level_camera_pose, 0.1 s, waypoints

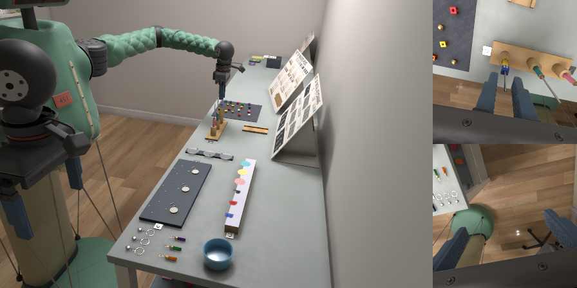R -244 335 387, 0 100 0, -23 0 -97, 110. L 50 516 1402, 0 100 0, -24 0 -97, 21. Base. Camera 1526, 2 48 87, 100 -4 0
R439584347500600500477500403110 L512629601500600500476500403021 B500500500

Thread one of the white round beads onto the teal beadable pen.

L514621601500600500475500403021
